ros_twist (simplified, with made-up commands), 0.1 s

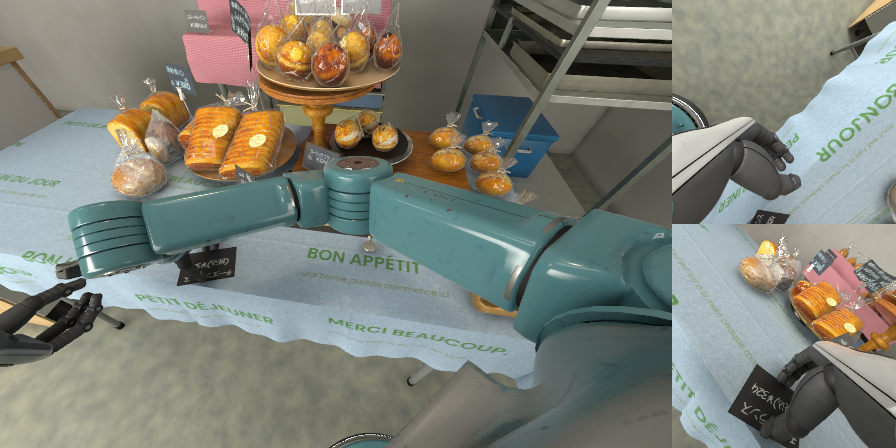R 598 6 14, 1 0 -100, 86 -52 1, 53, tips 10 7 124, 21 72 125, 4 77 125. L 625 188 35, 68 -69 -26, 18 -18 97, 17, tips 15 -31 125, 21 -63 126, 4 -63 126. Camera 236 -45 418, 53 -38 -76, -58 -82 0

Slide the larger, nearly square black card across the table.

right_twist: {linear: {x: -0.034, y: 0.053, z: 0.001}, angular: {x: 0.01, y: -0.01, z: -0.35}}
right_gripper: {position: 0.038}
right_thumb: {thumb_x: 0.000, thumb_y: 0.000, thumb_z: 0.000}
right_index: {index_x: 0.000, index_y: 0.000, index_z: 0.000}
right_middle: {middle_x: 0.000, middle_y: 0.000, middle_z: 0.000}
left_twist: {linear: {x: 0.000, y: -0.001, z: 0.000}, angular: {x: 0.00, y: 0.00, z: 0.00}}
left_gripper: {position: 0.017}
left_thumb: {thumb_x: 0.000, thumb_y: 0.000, thumb_z: 0.000}
left_index: {index_x: 0.000, index_y: 0.000, index_z: 0.000}
left_middle: {middle_x: 0.000, middle_y: 0.000, middle_z: 0.000}
